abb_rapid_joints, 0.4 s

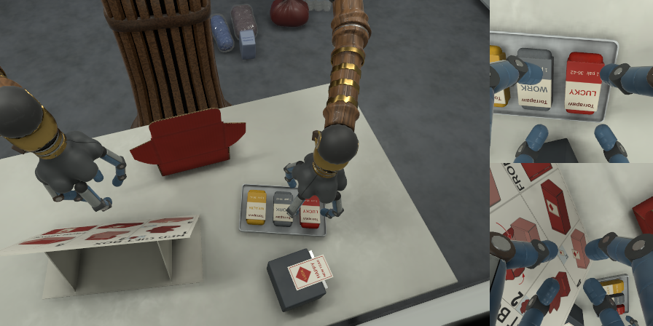R joints 44 36 -68 101 43 -105 -70, 659 -154 259, 3 15 -99, -30 94 13, 49, tips 0 -34 178, 34 0 179, 0 34 179, -34 0 179. L joints 52 48 -86 73 51 -82 -34, 698 347 96, -4 -4 -100, -57 82 -1, 92, tips 0 56 179, 56 0 179, 0 -56 179, -56 0 179. Torso joints 591. Base. Camera 1057 99 992, -48 9 -87, 18 98 0
T_ROB_R: MoveAbsJ [43.8,36.5,-68.3,101.4,42.6,-105.1,-70.3], vmax, fine, tool0;
T_ROB_R: g_MoveTo 49.2;
T_ROB_R: Set_thumb [0.0,-34.4,178.4];
T_ROB_R: Set_index [34.5,0.0,178.5];
T_ROB_R: Set_middle [0.0,34.4,178.5];
T_ROB_R: Set_ring [-34.4,0.0,178.5];
T_ROB_L: MoveAbsJ [52.3,47.7,-85.6,72.5,51.0,-82.3,-33.8], vmax, fine, tool0;
T_ROB_L: g_MoveTo 92.1;
T_ROB_L: Set_thumb [0.0,56.0,178.8];
T_ROB_L: Set_index [55.7,0.0,178.9];
T_ROB_L: Set_middle [0.0,-55.7,178.9];
T_ROB_L: Set_ring [-55.6,0.0,179.1];
Set_torso [590.7];
Set_base [0.0,0.0,0.0];

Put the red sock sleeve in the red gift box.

T_ROB_R: g_MoveTo 49.6;
T_ROB_R: Set_thumb [0.0,-33.8,177.8];
T_ROB_R: Set_index [34.8,0.0,178.7];
T_ROB_R: Set_middle [0.0,34.8,178.7];
T_ROB_R: Set_ring [-34.8,0.0,178.7];
T_ROB_L: MoveAbsJ [51.2,47.7,-86.7,69.3,48.7,-78.4,-38.0], vmax, fine, tool0;
T_ROB_L: Set_thumb [0.0,56.2,178.7];
T_ROB_L: Set_index [56.0,0.0,179.2];
T_ROB_L: Set_middle [0.0,-56.0,179.2];
T_ROB_L: Set_ring [-55.3,0.0,179.2];
Set_base [0.2,0.1,0.0];
